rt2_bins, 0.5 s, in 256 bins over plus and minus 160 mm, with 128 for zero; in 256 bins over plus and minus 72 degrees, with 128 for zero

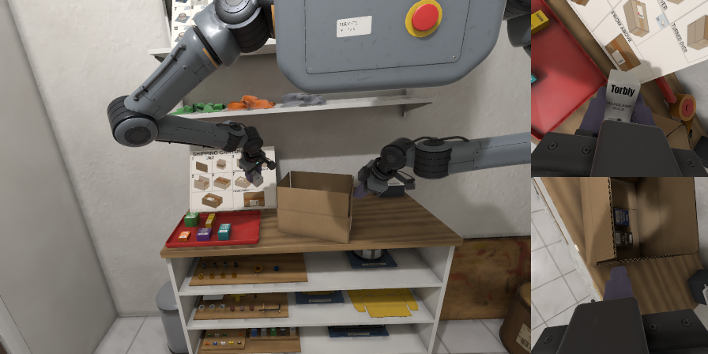R 250 -35 192, 50 37 -78, 86 -9 50, 0. L 375 349 209, 55 16 -82, 71 -61 36, 36. Base. Camera -547 89 545, 92 21 -34, 20 -98 -7

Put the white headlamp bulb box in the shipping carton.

0 128 128 128 128 128 128 254 135 82 156 121 123 148 184 128 128 128
